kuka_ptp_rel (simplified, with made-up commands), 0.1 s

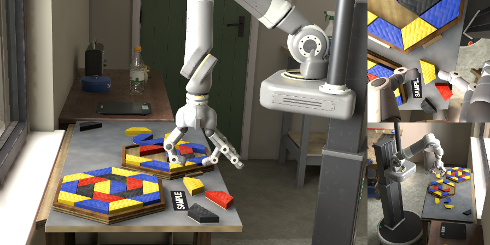R joints -17 50 55 120 -76 53 -106, 266 404 911, 0 -1 -100, -90 -43 1, 43, tips 0 -34 158, 30 124 157, 0 32 160, -30 125 157. Torso joints 836. Base. Camera -270 1809 1465, 36 -89 -28, -92 -39 5

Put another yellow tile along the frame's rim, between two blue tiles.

PTP_REL {A1 -1.33, A2 0.60, A3 -0.21, A4 -0.72, A5 -0.63, A6 0.36, A7 -2.14}
GRIP(42.5)
